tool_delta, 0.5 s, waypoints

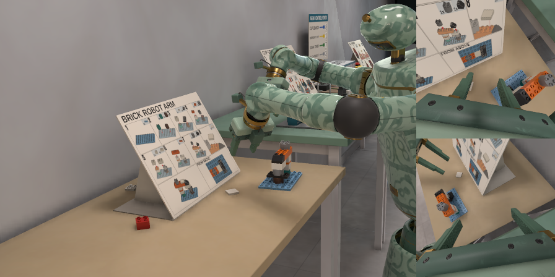R 170 288 1580, -41 82 -41, -70 0 71, 109. L 83 348 1309, -23 80 56, 92 0 39, 54. Base. Camera 1230, -1 23 97, 100 5 0

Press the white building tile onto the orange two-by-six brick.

R500500500 L453453543496499508500 B500500500
